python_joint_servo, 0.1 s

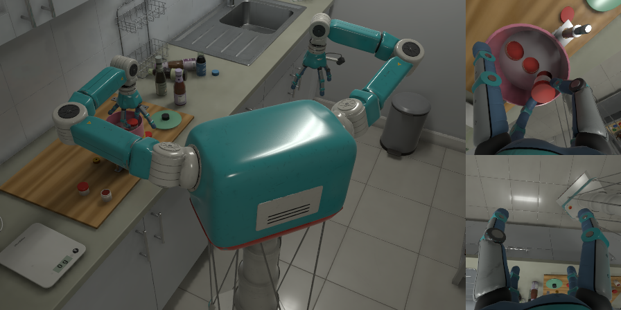R joints 81 88 -56 120 111 -100 -37, 361 -344 299, 0 -1 -100, 0 100 -1, 126, tips 0 -73 123, 72 0 123, 0 72 123, -72 0 123. L joints 77 61 -64 93 -87 94 2, 496 284 199, 0 0 -100, 69 -72 0, 34, tips 0 23 123, 92 0 113, 0 -24 123, -87 0 115. Torso joints 522. Base. Camera -819 470 1167, 69 -30 -66, -38 -92 2
right.servo_j([1.410, 1.534, -0.979, 2.088, 1.932, -1.739, -0.642])
right.gripper.move(0.126)
right.move_thumb(0.000, -0.073, 0.123)
right.move_index(0.072, 0.000, 0.123)
right.move_middle(0.000, 0.072, 0.123)
right.move_ring(-0.072, 0.000, 0.123)
left.servo_j([1.346, 1.060, -1.120, 1.622, -1.524, 1.648, 0.031])
left.gripper.move(0.034)
left.move_thumb(0.000, 0.023, 0.123)
left.move_index(0.092, 0.000, 0.113)
left.move_middle(0.000, -0.024, 0.123)
left.move_ring(-0.087, 0.000, 0.115)
torso.move(0.522)
base.move(0.000, 0.000, 0.000)

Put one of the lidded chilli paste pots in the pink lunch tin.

left.servo_j([1.317, 1.052, -1.131, 1.636, -1.547, 1.619, 0.041])
left.gripper.move(0.019)
left.move_thumb(0.000, 0.019, 0.122)
left.move_index(0.091, 0.000, 0.113)
left.move_middle(0.000, -0.018, 0.121)
